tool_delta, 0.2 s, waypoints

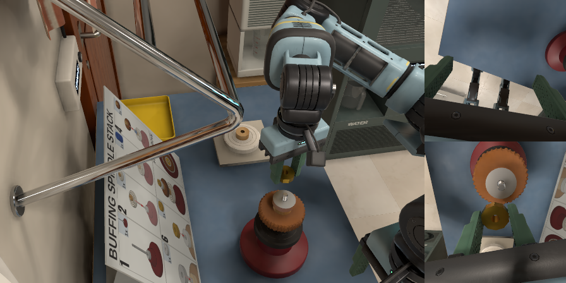R 150 611 507, 0 100 0, -90 0 -43, 35. L 239 552 226, 0 100 0, -34 0 94, 110. Base. Camera 828, 1 72 69, 100 -2 0

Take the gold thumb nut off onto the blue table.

R469484515500500518466 L500500500
